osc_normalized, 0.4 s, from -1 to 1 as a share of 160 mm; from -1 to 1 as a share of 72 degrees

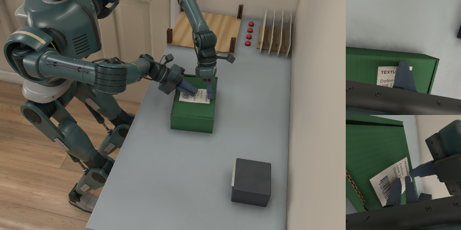R 518 21 91, 85 15 -51, 50 8 86, 10. L 584 24 88, 24 -30 -92, 10 -94 33, 0. Base. Camera 763 -935 995, -22 65 -72, 95 32 0

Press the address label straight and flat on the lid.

[-0.232, -0.046, -0.008, 0.000, 0.004, 0.000, 0.78, 0.000, 0.000, 0.000, 0.000, 0.000, 0.000, 1.00, 0.000, 0.000, 0.000]
